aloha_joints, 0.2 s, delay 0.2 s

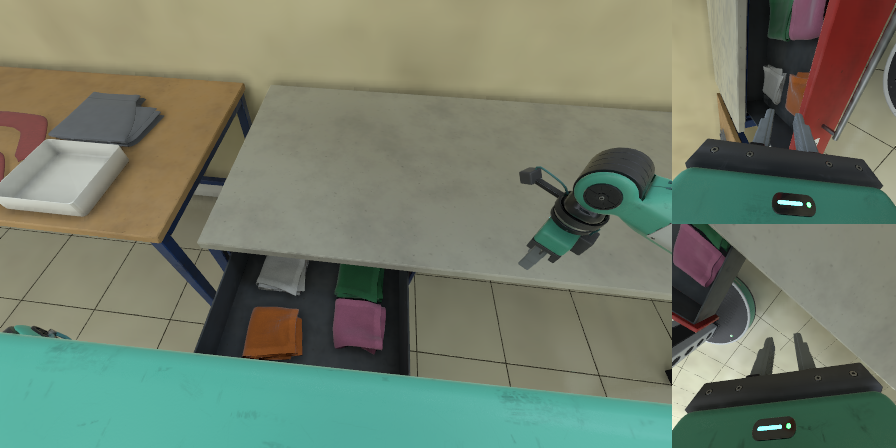R joints 44 67 -50 125 75 -96 2, 445 -341 964, 0 0 -100, 75 -66 0, 29. L joints 21 43 -121 135 -55 -107 13, 203 168 812, 83 0 -56, -56 2 -83, 29. Torso joints 689. Base. Head 6 54. Camera 125 6 1470, 58 6 -81, 10 -100 0
[0.360, 0.754, -2.106, 2.358, -0.960, -1.862, 0.231, 0.26, 0.772, 1.177, -0.871, 2.184, 1.305, -1.684, 0.042, 0.26, 0.689, 0.000, 0.000, 0.000, 0.098, 0.947]

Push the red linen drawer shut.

[0.135, 0.769, -2.003, 2.299, -1.094, -1.801, 0.202, 0.26, 0.773, 1.175, -0.872, 2.181, 1.304, -1.685, 0.042, 0.26, 0.689, 0.000, 0.000, 0.000, 0.097, 0.947]
